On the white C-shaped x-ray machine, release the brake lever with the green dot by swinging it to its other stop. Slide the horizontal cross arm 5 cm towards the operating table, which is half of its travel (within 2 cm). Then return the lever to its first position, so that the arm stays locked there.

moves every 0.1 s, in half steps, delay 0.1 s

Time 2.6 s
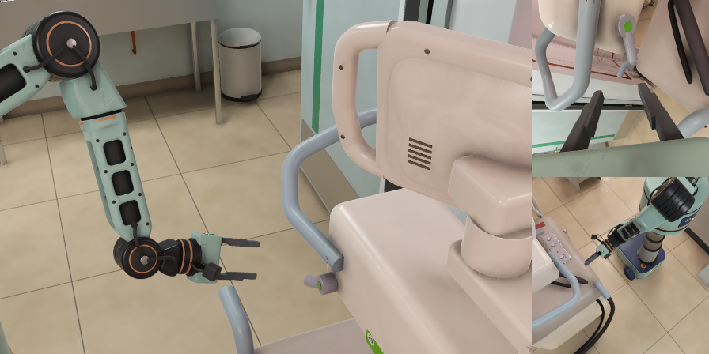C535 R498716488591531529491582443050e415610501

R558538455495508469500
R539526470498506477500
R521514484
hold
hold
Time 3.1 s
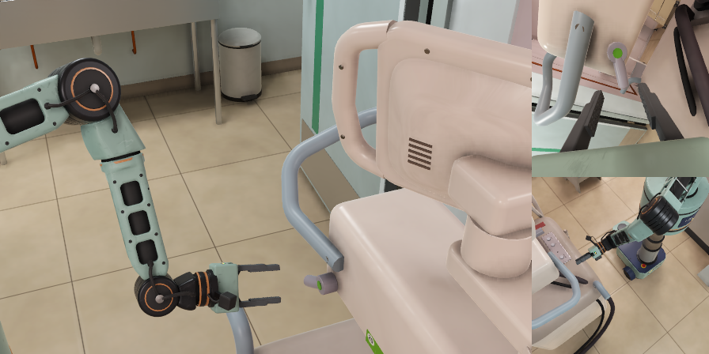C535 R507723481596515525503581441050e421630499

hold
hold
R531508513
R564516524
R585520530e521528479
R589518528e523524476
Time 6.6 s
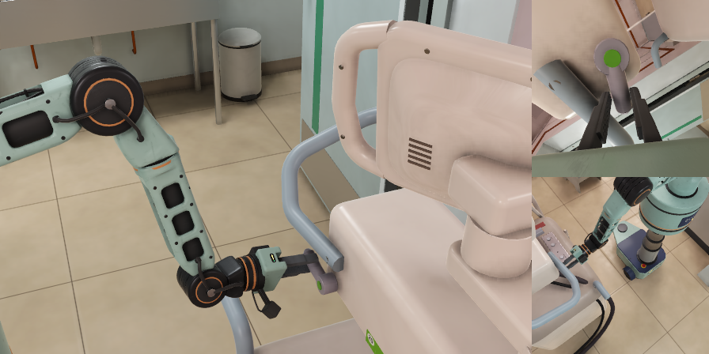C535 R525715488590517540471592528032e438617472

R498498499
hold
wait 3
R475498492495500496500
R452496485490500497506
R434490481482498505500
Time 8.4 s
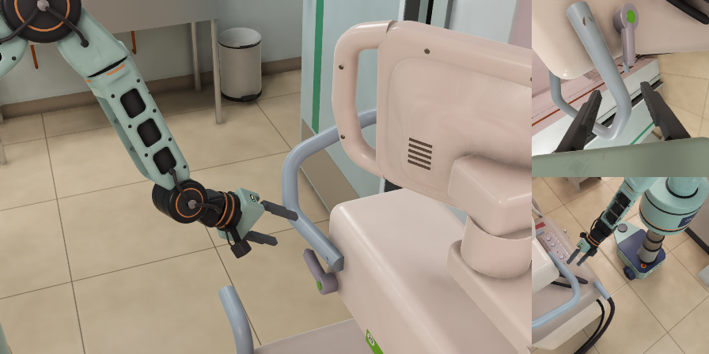C535 R509699494575558531441581491057e418581477

R527510535461494534500
R530530526461494534500
R530542517464494534500
R529546509465496532500
R525546508468496529460
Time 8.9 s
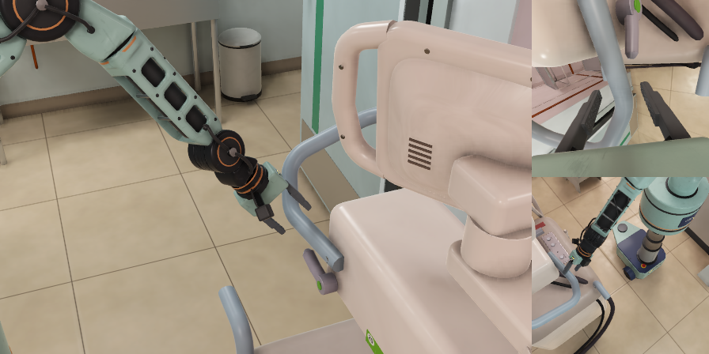C535 R514701501558580516426560470057e420582475

R520536505476496522460
R512526503483498516460
R507514499
R502506501496500505460
R500502500499500502463
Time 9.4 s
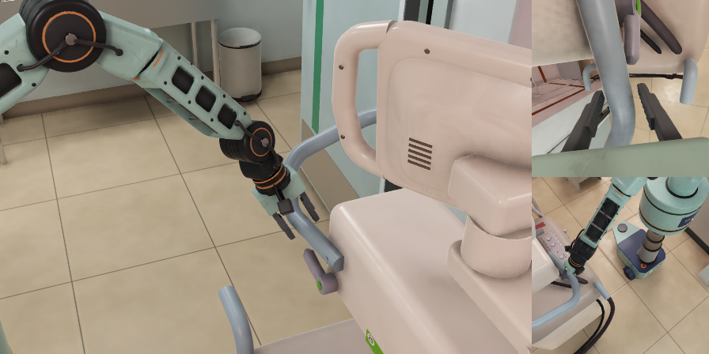C535 R518708502545589503419543460037e427590472

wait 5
R500502496
R503502490
R506502483
R509502473
R512502461
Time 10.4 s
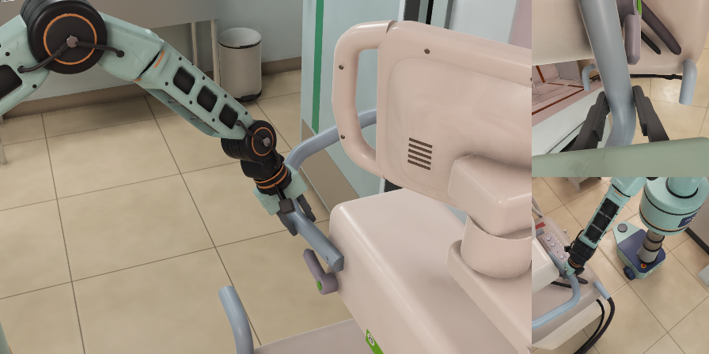C535 R518708502545589504419542459033e428591472

R517502451
R520502441
R523502434497504501500
R524502432
R524502432
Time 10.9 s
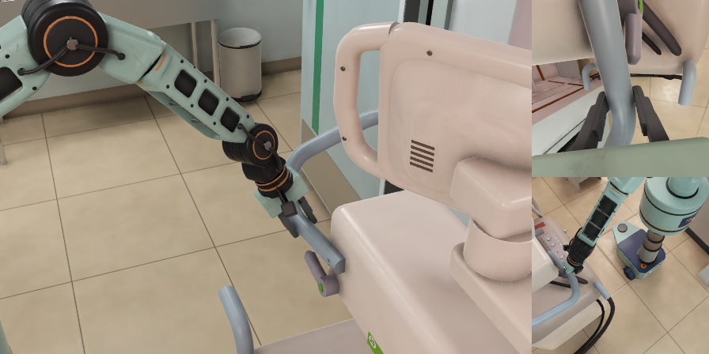C535 R519708500545589505420543458033e429590468

R521502439
R518502449
R513502460
R509502471497504501524
hold
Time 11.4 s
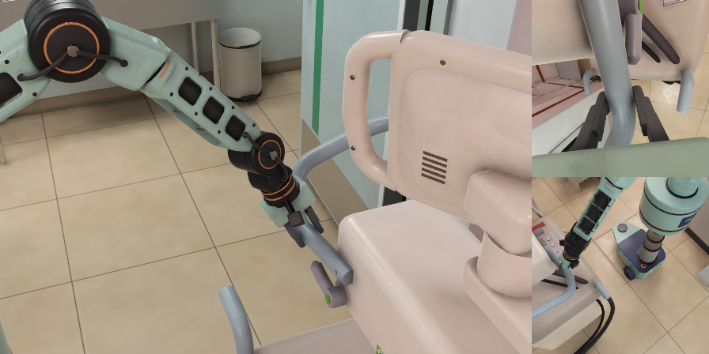C535 R522708493545589505420542458033e431590464

hold
hold
hold
hold
R498498499500502500500
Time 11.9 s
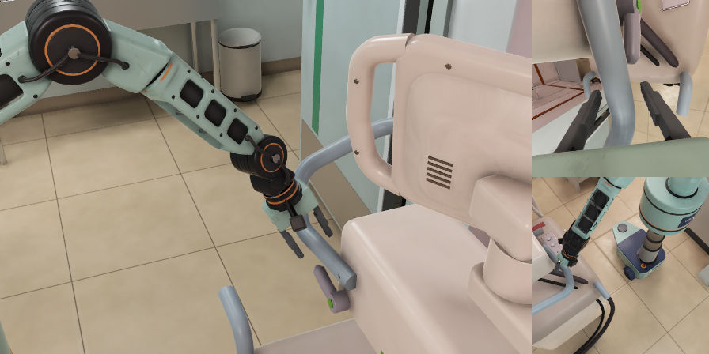C535 R522709491544590503419542459057e431590463

hold
hold
hold
hold
R495486497510500494500
R487472494520500485500
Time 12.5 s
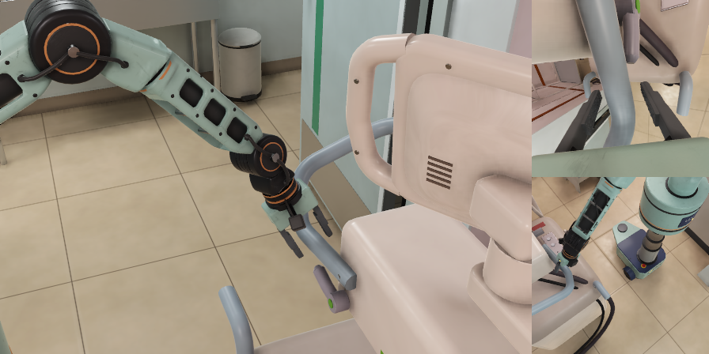C535 R522708491544589503419542460057e431590464

R480458490532500480500
R475450488538500476500
R470452488542500474500
R470456483541500471474
R467464475542500469500
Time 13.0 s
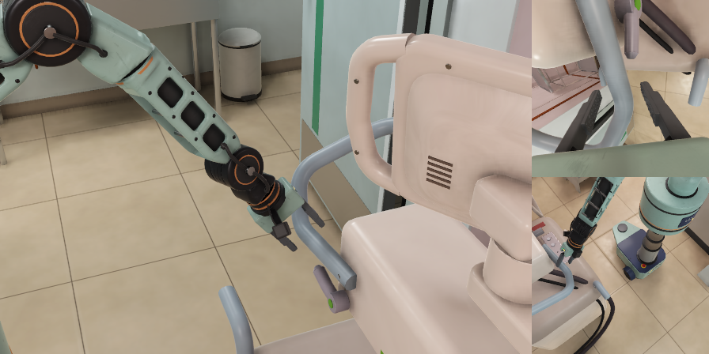C535 R518701489557579522426561471057e427581458

R470476465540502468500
R474496456539504466500e519508460
R481516453539506466500
R490540451537508465500
R501556452534510466500
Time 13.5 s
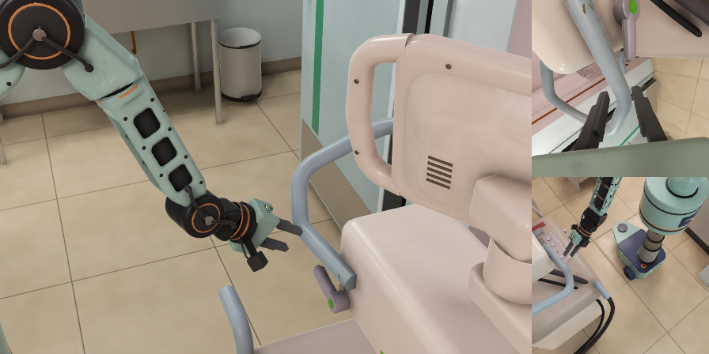C535 R513699482573557538442581491031e428579451

R514564458534512466500
R526564466535514464500
R538556476535516464500
R546548487532516467500e552630481
R555536500526514475500e536604484
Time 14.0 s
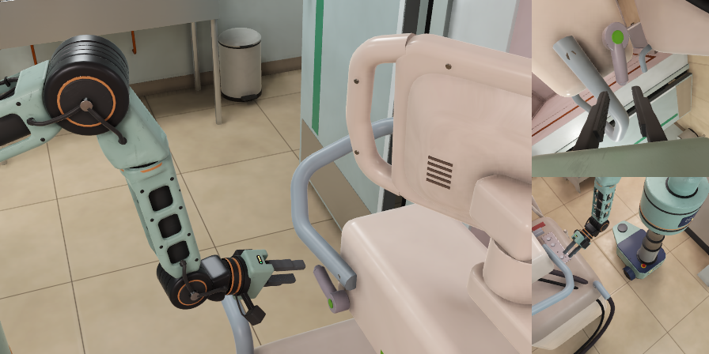C535 R517711475586529542462591516031e441600446

R560526509517510484500
R556518514
R545510513504502495468
R529506509
hold
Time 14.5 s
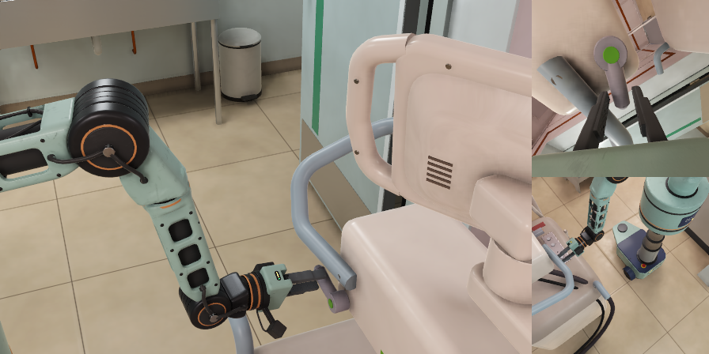C535 R527715476591517539472592526031e446615445

R507500503
hold
hold
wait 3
R502506501485500495500
R501514503469500490500
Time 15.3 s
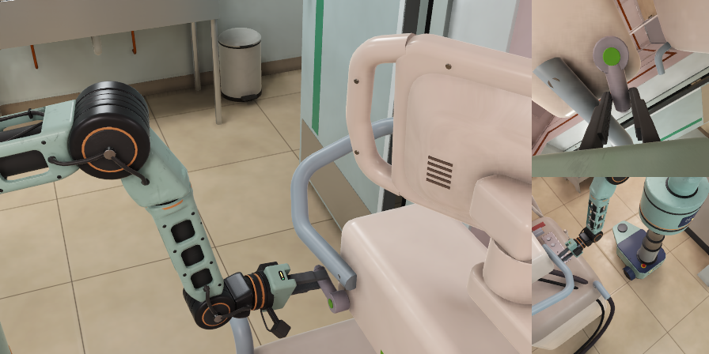C535 R529715477591516539473593526023e446616445

R501520503456500485500
R501526503449500482500e493520552
R502528501446500483500
R503528499446500483500
R504526497448500484500
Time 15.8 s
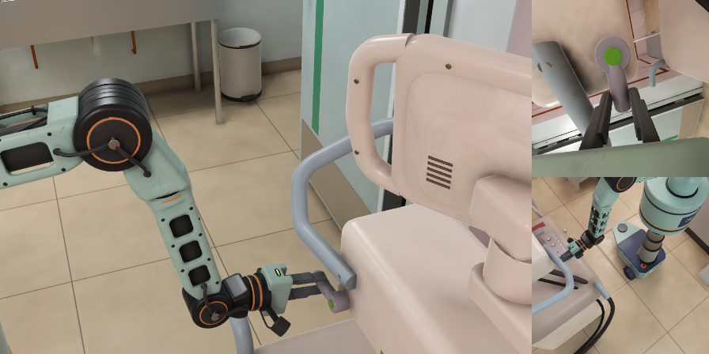C535 R529719477592516535483599499023e445619453

R504526495448500484500
R505526494448500484500e489526546
R506526492448502484500
R507524490448502484500
R506524487448502484500
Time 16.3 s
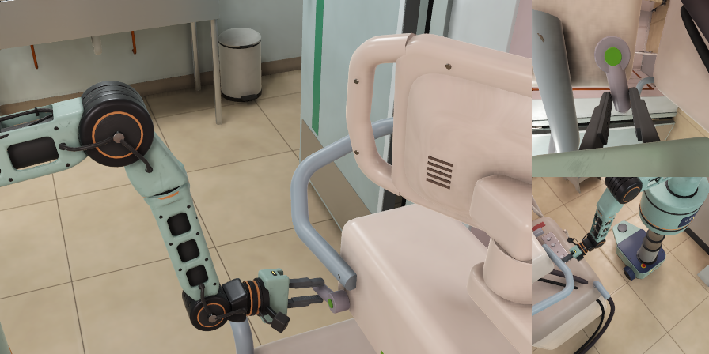C535 R529723477594516530494595469023e443624462

R506524487449502482500
R507522486451502483526
R505516489463502489500e493528523
Re498514508
R504504495
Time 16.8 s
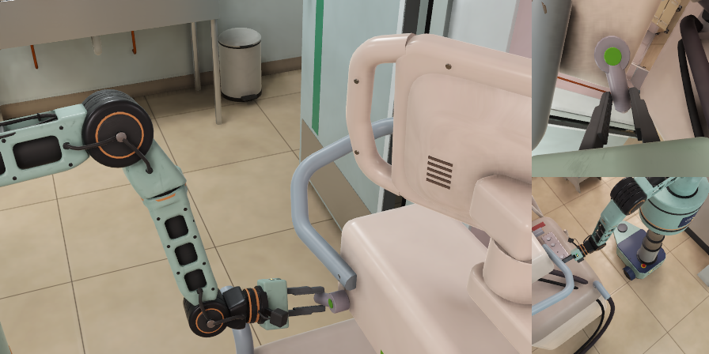C535 R530727475596513525504580440023e440631471

hold
hold
hold
hold
R500500500
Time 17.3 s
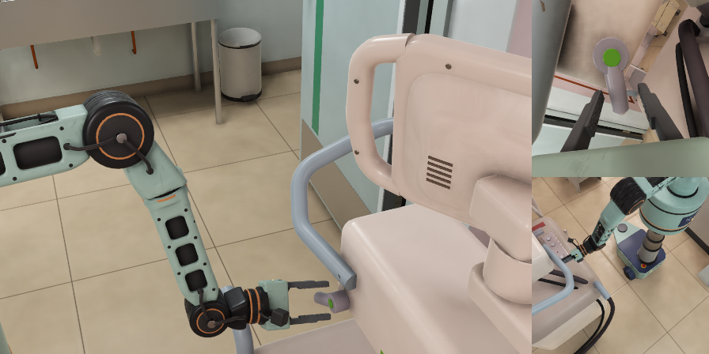C535 R530727474596514523504578437049e440631471

hold
hold
R474494494504500502520
R443490488508500502500
R410484479
R389482473e490462511
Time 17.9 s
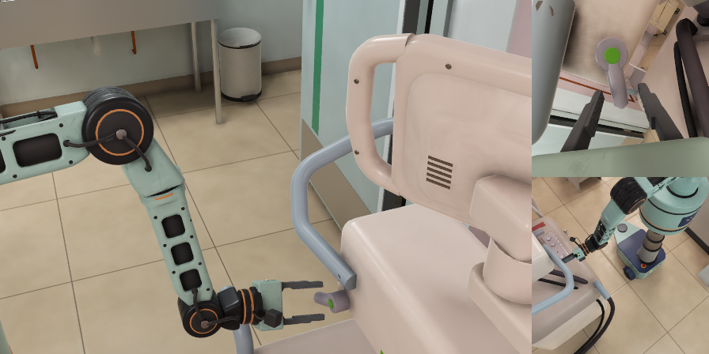C535 R525727473596514524504579439049e440629471

R387482472e491466509
R395482474e492472507
R417486480
R439490484
R465494490
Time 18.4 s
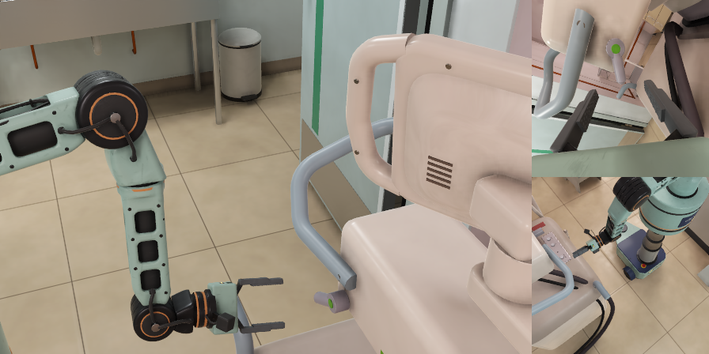C535 R507724469596514524503580440069e438623473

hold
hold
hold
R498500499
hold
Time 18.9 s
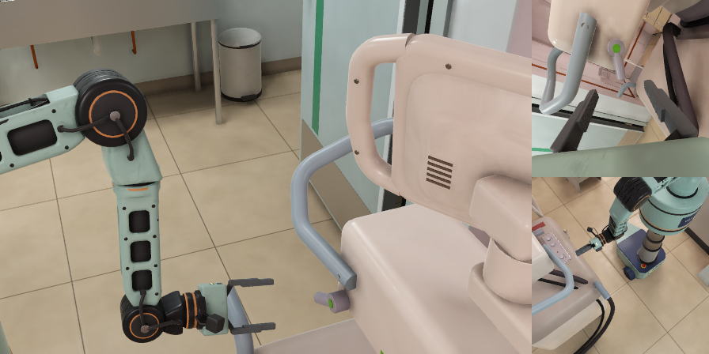C535 R502723468596514524504580440069e438623474

hold
hold
hold
hold
hold
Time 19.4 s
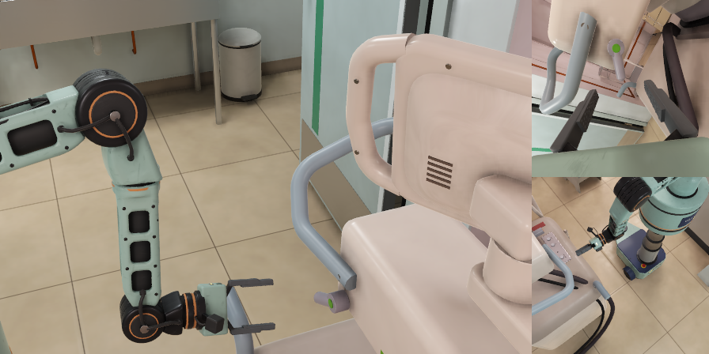C535 R502723468596514524504580440069e438623474

done
